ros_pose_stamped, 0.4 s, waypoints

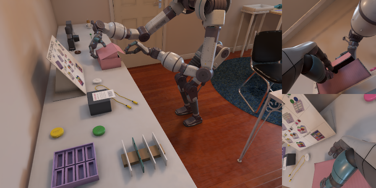R 891 -2 930, -29 92 -28, 76 4 -65, 86, tips 20 5 153, 30 111 154, 6 112 155. L 672 -8 892, 96 6 -29, -29 -1 -96, 0, tips 22 -47 153, 30 -68 155, 6 -66 155. Base. Camera 981 1407 1448, -23 -79 -56, -95 30 -2
right_pose: {position: {x: 0.8908, y: -0.0024, z: 0.9297}, orientation: {x: -0.675, y: -0.428, z: -0.153, w: 0.581}}
right_gripper: {position: 0.0863}
right_thumb: {thumb_x: 0.0202, thumb_y: 0.0049, thumb_z: 0.1533}
right_index: {index_x: 0.0295, index_y: 0.1112, index_z: 0.1544}
right_middle: {middle_x: 0.0058, middle_y: 0.1121, middle_z: 0.1547}
left_pose: {position: {x: 0.6715, y: -0.0079, z: 0.8918}, orientation: {x: -0.583, y: 0.551, z: -0.407, w: 0.438}}
left_gripper: {position: 0.0000}
left_thumb: {thumb_x: 0.0216, thumb_y: -0.0474, thumb_z: 0.1534}
left_index: {index_x: 0.0300, index_y: -0.0684, index_z: 0.1548}
left_middle: {middle_x: 0.0060, middle_y: -0.0656, middle_z: 0.1548}
base: {forward: 0.0000, left: 0.0000, turn_left: 0.000}

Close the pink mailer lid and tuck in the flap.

right_pose: {position: {x: 0.8927, y: -0.0026, z: 0.9309}, orientation: {x: -0.679, y: -0.417, z: -0.142, w: 0.588}}
right_thumb: {thumb_x: 0.0211, thumb_y: 0.0047, thumb_z: 0.1531}
right_index: {index_x: 0.0295, index_y: 0.1114, index_z: 0.1544}
right_middle: {middle_x: 0.0058, middle_y: 0.1117, middle_z: 0.1543}
left_pose: {position: {x: 0.6713, y: -0.0097, z: 0.8875}, orientation: {x: -0.581, y: 0.548, z: -0.410, w: 0.441}}
left_thumb: {thumb_x: 0.0230, thumb_y: -0.0652, thumb_z: 0.1480}
left_index: {index_x: 0.0290, index_y: -0.0551, index_z: 0.1510}
left_middle: {middle_x: 0.0060, middle_y: -0.0595, middle_z: 0.1521}
base: {forward: 0.0001, left: 0.0002, turn_left: 0.000}
